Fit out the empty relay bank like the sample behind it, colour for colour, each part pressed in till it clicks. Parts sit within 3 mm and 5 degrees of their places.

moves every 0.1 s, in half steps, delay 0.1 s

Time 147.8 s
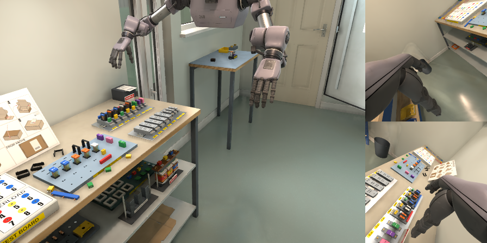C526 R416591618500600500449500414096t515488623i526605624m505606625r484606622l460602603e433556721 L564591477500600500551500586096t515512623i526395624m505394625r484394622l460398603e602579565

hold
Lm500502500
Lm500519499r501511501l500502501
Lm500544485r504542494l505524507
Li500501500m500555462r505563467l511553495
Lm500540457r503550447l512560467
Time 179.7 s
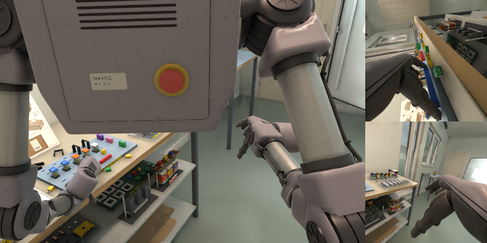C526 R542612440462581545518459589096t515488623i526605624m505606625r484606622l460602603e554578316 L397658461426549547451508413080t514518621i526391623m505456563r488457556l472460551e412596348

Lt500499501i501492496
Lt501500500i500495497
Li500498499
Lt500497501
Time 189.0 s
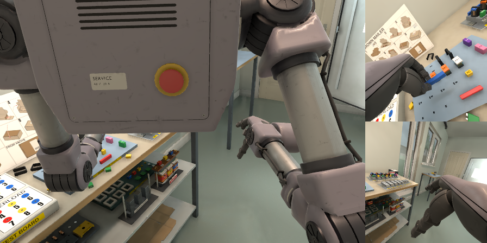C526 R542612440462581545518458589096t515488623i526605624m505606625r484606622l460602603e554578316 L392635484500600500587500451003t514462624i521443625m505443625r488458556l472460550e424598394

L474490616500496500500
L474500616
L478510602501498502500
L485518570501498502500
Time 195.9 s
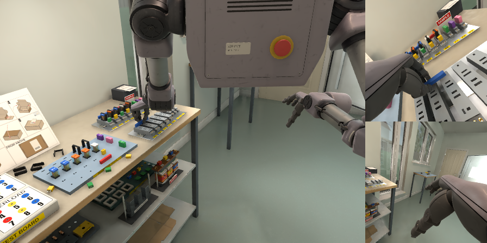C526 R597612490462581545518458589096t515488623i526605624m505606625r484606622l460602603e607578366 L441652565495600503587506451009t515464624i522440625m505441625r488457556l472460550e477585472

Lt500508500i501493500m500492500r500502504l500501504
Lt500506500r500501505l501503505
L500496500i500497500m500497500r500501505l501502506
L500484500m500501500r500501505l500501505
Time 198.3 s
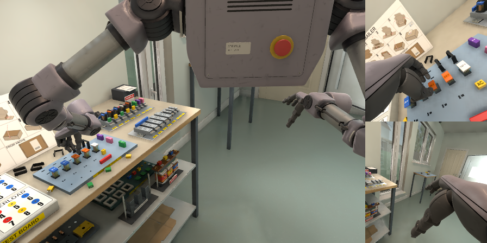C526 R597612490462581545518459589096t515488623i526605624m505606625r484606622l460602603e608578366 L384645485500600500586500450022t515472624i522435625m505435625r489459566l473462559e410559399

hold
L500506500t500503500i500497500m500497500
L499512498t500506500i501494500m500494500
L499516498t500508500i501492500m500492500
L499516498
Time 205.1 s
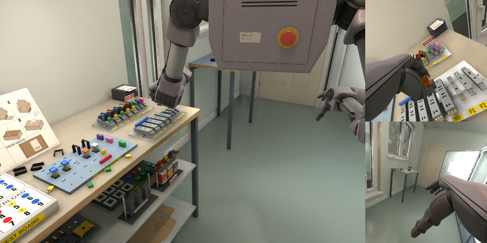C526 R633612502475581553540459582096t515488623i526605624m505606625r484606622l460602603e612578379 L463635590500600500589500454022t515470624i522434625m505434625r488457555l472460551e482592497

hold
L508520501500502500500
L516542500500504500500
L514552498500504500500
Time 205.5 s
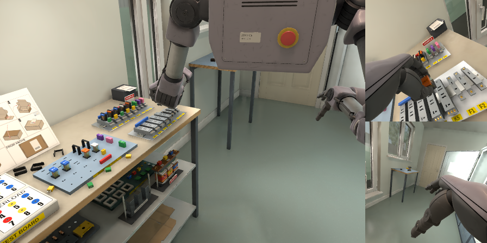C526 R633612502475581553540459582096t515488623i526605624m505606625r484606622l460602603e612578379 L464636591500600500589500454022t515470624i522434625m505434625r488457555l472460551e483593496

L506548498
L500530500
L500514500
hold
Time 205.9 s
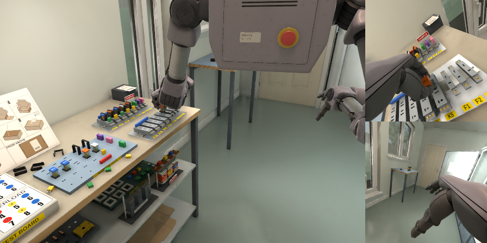C526 R633612502475581553540459582096t515488623i526605624m505606625r484606622l460602603e612578379 L466646590500600500588500452022t515470624i522434625m505434625r488457555l472460551e486594496

hold
hold
L500504500500500503500
L500508500
hold
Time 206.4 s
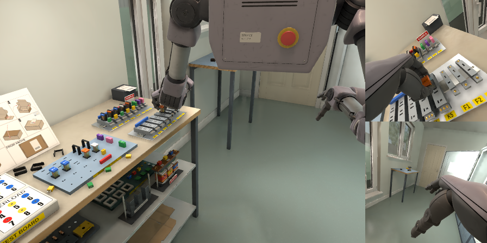C526 R633612502475581553540459582096t515488623i526605624m505606625r484606622l460602603e612578379 L466646590499600500588501452022t515470624i522434625m505434625r488457555l472460551e487594496

L500504500
L500504500
L500506500
L502508499
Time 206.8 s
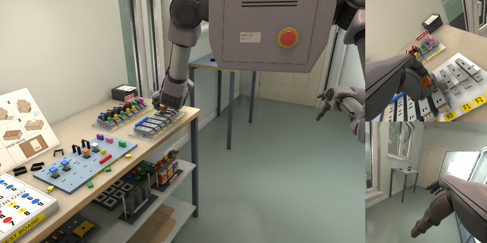C526 R633612502475581553540459582096t515488623i526605624m505606625r484606622l460602603e612578379 L466648590499600500588501452022t515470624i522434625m505434625r488457555l472460551e487594496

L502514496
L502518493
L504522492
L504528492
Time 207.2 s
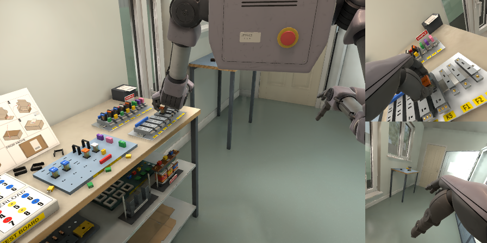C526 R633612502475581553540458582096t515488623i526605624m505606625r484606622l460602603e612578379 L466648590498600501588502452021t515470624i522434625m505434625r488457555l472460551e487594496

L505532491
L507532489
L507532489
hold
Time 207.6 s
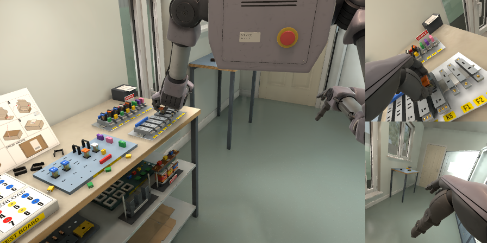C526 R633612502475581553540458582096t515488623i526605624m505606625r484606622l460602603e612578379 L465649590498600501588502452021t514470623i522434625m505434625r488457555l472460551e487594495

hold
L505518493
L503504497
L503498500
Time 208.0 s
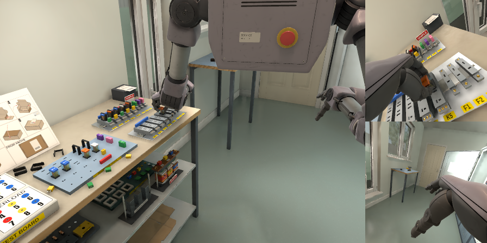C526 R633612502475581553540458582096t515488623i526605624m505606625r484606622l460602603e612578379 L465648590499600501588502452021t515470623i522434625m505434625r488457555l472460551e487594496

L501494502
L500486500
L498482501
L498486501
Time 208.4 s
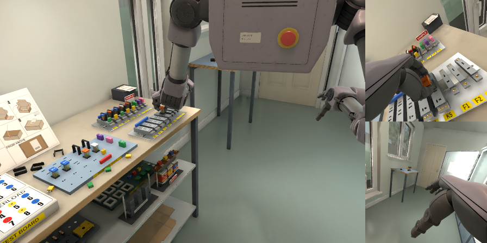C526 R633612502475581553540458582096t515488623i526605624m505606625r484606622l460602603e612578379 L466646590499600500588501452022t515470624i522434625m505434625r488457555l472460551e487594496

L500492500t504465484m500518492
hold
hold
hold
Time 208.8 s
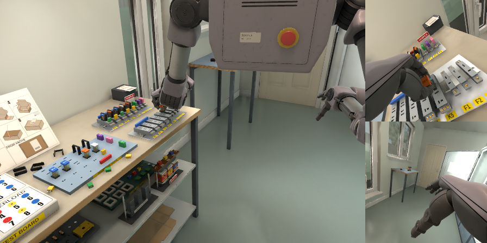C526 R633612502475581553540459582096t515488623i526605624m505606625r484606622l460602603e612578379 L466645590499600500588501452022t514470623i522434625m505434625r488457555l472460551e486594496

L499508498
L497514497
L497514497
L499508498
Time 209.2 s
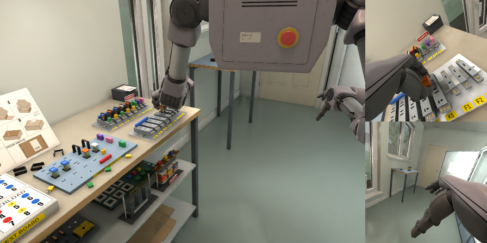C526 R633612502475581553540459582096t515488623i526605624m505606625r484606622l460602603e612578379 L465646590499600500588501452022t514470623i522434625m505434625r488457555l472460551e486594496

L500506500
L502506499
L502510499
L502514496
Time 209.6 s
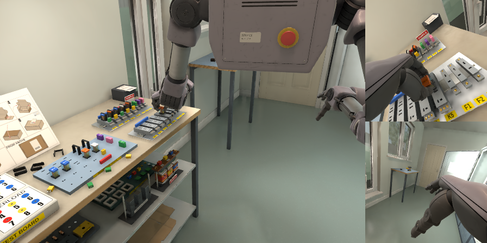C526 R633612502475581553540459582096t515488623i526605624m505606625r484606622l460602603e612578379 L465648590499600500588501452022t514470623i522434625m505434625r488457555l472460551e487594496

L503516495
L502522493
L502528490
L504530489
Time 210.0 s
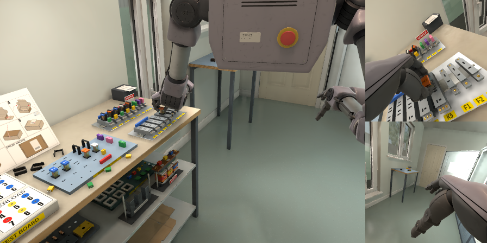C526 R633612502475581553540458582096t515488623i526605624m505606625r484606622l460602603e612578379 L465649590498600501588502452021t514470623i522434625m505434625r488457555l472460551e487594495

L503528487
hold
hold
hold
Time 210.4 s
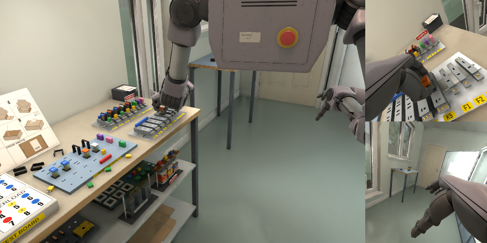C526 R633612502475581554540458582096t515488623i526605624m505606625r484606622l460602603e612578379 L465649590498600502588502452021t514470623i522434625m505434625r488457555l472460551e487594495

L504532486t507458478i498523491m500521490
L504534486t507457477i498524491m500522490
L504532486t507457477
hold
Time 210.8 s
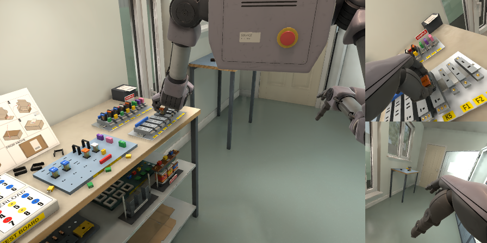C526 R633612502475581554540458581096t515488623i526605624m505606625r484606622l460602603e612578379 L465650590498600502588503452021t514470623i522434625m505434624r488457555l472460551e487594495

hold
L501518489t503476491i499513496m500512495
L499508493t500501500i500501500m500501500
L499504496i500499500m500501500
L499500498m500500499
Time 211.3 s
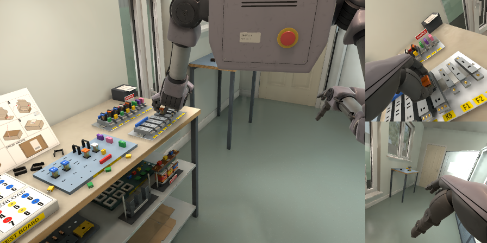C526 R633612502475581553540458582096t515488623i526605624m505606625r484606622l460602603e612578379 L465650590499600501588502452025t514472623i522432625m505432625r488457555l472460551e487594495

L499498498498500501500t499500500m500499500
Li500499500
Lt500504500i500496500m500496500
Lt501506500i501494500m500495500r500502505l500501504
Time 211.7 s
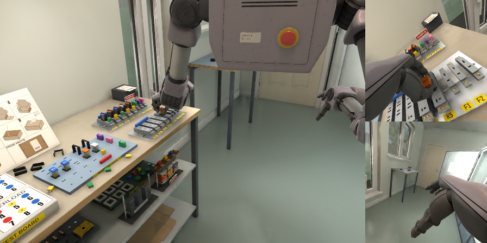C526 R633612502475581553540458582096t515488623i526605624m505606625r484606622l460602603e612578379 L465649590498600500588502452027t514473624i522431625m505431625r488457555l472460551e487594496

L500498500i500496500m500496500r500501505l501503505
L501496502t501503501i500499500m500499501r500501505l501502506
L500484500i500502500m500501501r500501505l500501504
L500470500r500501505l500500503
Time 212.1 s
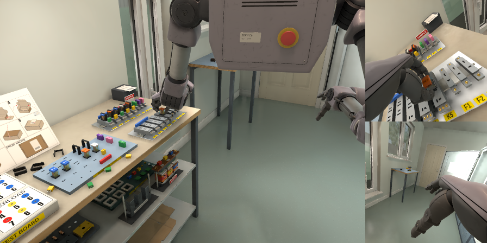C526 R633612502475581553540459582096t515488623i526605624m505606625r484606622l460602603e612578379 L465648590498600500588502452037t515479624i523427625m505427625r488459562l473462557e487594496

L496456498500504500500t500499500i500501500m500501500r500501504l500500502
L492448496500512500500r500501502
L478448487500534500500
L465454480499554498500
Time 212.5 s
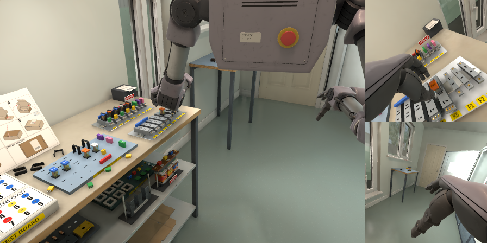C526 R633612502475581553540458582096t515488623i526605624m505606625r484606622l460602603e612578379 L464638589498600501582502443035t515478624i523428625m505428626r489460566l473462559e480594492

L457466473499566498500
L458474475499566498500
L460482474500568500500
L460488474500568500500
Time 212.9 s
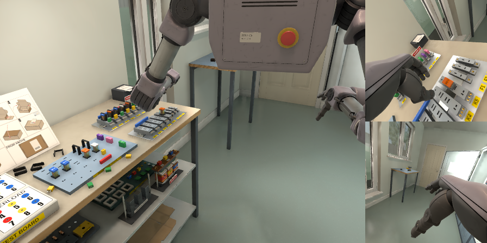C526 R633612502475581553540459582096t515488623i526605624m505606625r484606622l460602603e612578379 L455632584498600500547501412035t515478624i523428625m505428626r489460566l473462559e455585480

L460492474499568498500
L459492477499568498500
L459494477500566497500
L458498475500564497500
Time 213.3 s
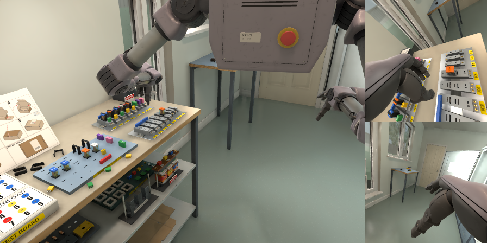C526 R633612502475581553540459582096t515488623i526605624m505606625r484606622l460602603e612578379 L447631578498600500501500400035t515478624i523428625m505428626r489460566l473462559e432563475

L459500477499560498500
L466500481499552498500
L472502485499544498500
L476502486499534498500
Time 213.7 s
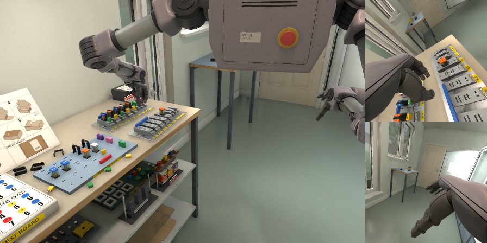C526 R633612502475581553540459582096t515488623i526605624m505606625r484606622l460602603e612578379 L440631574499600500462500407035t515478624i523428625m505428626r489460566l473462559e423544480

L480504488500530500500
L480504488500530500500
L480506488499534498500
L478506487499538498500
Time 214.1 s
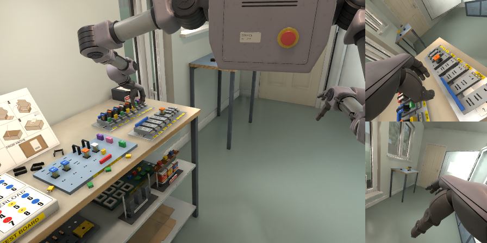C526 R633612502475581553540459582096t515488623i526605624m505606625r484606622l460602603e612578379 L435632572499600500443500418035t515478624i523428625m505428626r489460566l473462559e422539485

L475512482499546498500
L470518480500552500500
L472530482500548500500
L480536485498538501500
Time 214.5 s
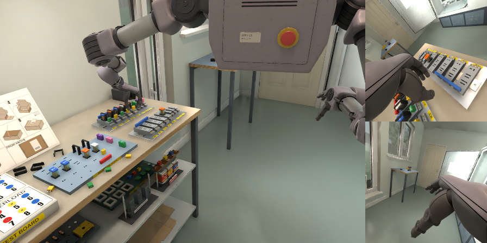C526 R633612502475581553540458582096t515488623i526605624m505606625r484606622l460602603e612578379 L430636568500600501419500442035t515478624i523428625m505428626r489460566l473462559e427549487

L489526491498522501500
hold
hold
L500500500500500500500
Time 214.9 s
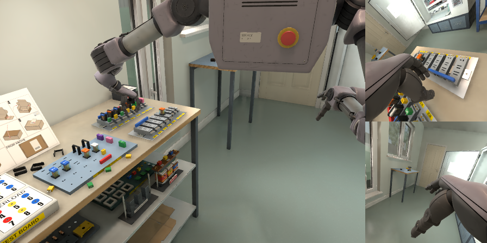C526 R633612502475581553540458582096t515488623i526605624m505606625r484606622l460602603e612578379 L428639567500600500413500450035t515478624i523428625m505428626r489460566l473462559e430555489

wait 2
B499500501
B498501508
B495503521
B492505536
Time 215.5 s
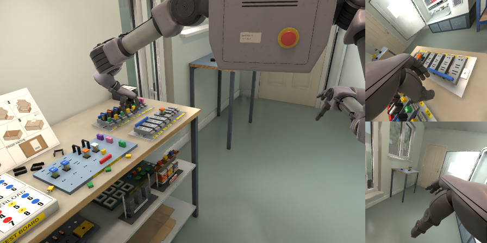C526 R631612503474581553538458583096t515488623i526605624m505606625r484606622l460602603e613578379 L425639563500600500415500448035t515478624i523428625m505428626r489460566l473462559e428555485

B489506550
B487507561
B484508570
B483508575
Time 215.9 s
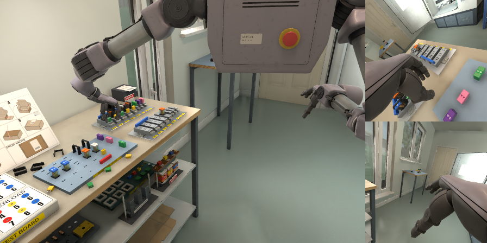C526 R616612511465581548524458588096t515488623i526605624m505606625r484606622l460602603e618578386 L402639535500600500425500434035t515478624i523428625m505428626r489460566l473462559e419555460

B483508576
B484508573
B485507566
B487506558
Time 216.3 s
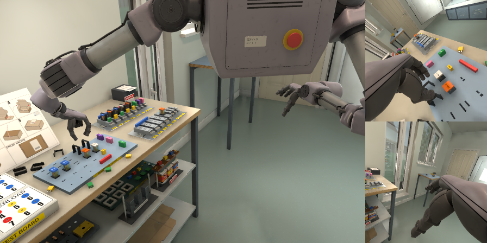C526 R595612516456581539505459591096t515488623i526605624m505606625r484606622l460602603e624578395 L381639495500600500440500420035t515478624i523428625m505428626r489460566l473462559e413555425

B490505546
B494504532
B497502517
hold
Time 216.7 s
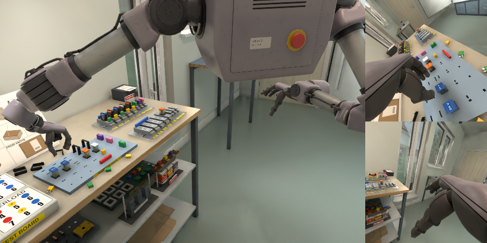C526 R585612517452581535496459591096t515488623i526605624m505606625r484606622l460602603e626578399 L374639475500600500449500414035t515478624i523428625m505428626r489460566l473462559e413555409

hold
hold
hold
hold
L502504499m500501500
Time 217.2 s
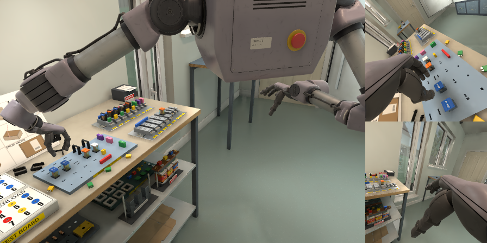C526 R585612517452581535496459591096t515488623i526605624m505606625r484606622l460602603e626578400 L374639475500600500449500414035t515478624i523428625m505428626r489460566l473462559e413555408

L509520498t500497500i500501500m500502500
L517538496500498500500t500492499i500503500m500504499r500500499l500500499
L516558497t500499500i500501500m500501500r500500501l500500501
L507566496500498500500t500502500m500499500l500500501
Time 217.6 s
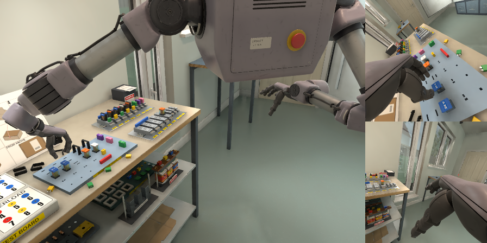C526 R585612517452581535496459591096t515488623i526605624m505606625r484606622l460602603e626578400 L376644474500600500449500414028t515474624i523430625m505431625r489460565l473462559e416560409

L503554500r500500501
L500536500
L500518500
L500510500
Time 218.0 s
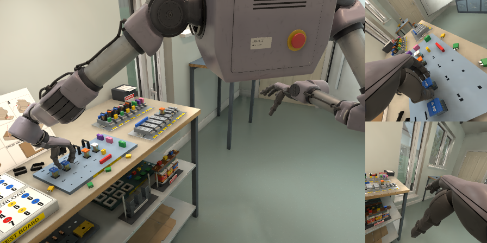C526 R585612517452581535496458591096t515488623i526605624m505606625r484606622l460602603e626578399 L377654474500600500450500413033t515477624i523429625m505429625r489460567l473462560e420566415

hold
hold
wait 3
L501500502
hold
